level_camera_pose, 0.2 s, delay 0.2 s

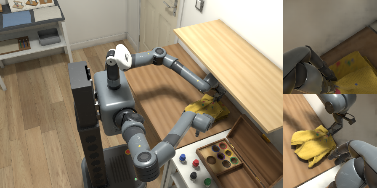R 353 1097 808, 5 100 8, 55 -9 83, 86, tips 17 -5 123, 28 98 125, 6 98 125, -17 98 121. L 516 1200 1104, -10 99 -7, -86 -12 -50, 0, tips 12 -39 125, 24 -52 125, 6 -55 127, -13 -48 121. Base. Camera 1300, 2 72 69, 100 -3 0
R588774452505600508555491583086t500500500i500500500m500500500r500500500 L629800526490599493414488450000t500500500i500500500m500500500r500500500 B500500500

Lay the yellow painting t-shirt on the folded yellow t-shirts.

Rm500501500 L631801528491599494414489451000t511457477i498523488m500516491
